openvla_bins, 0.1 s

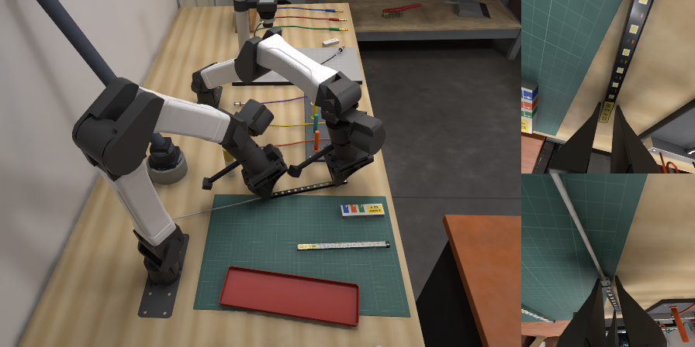R 10 50 950, 54 52 66, -23 -67 71, 18. L 187 17 970, 32 59 74, -23 -71 67, 19. Camera 720, -5 -69 -72

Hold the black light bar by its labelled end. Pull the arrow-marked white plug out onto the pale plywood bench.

128 128 128 128 128 128 2 128 128 128 128 129 129 5
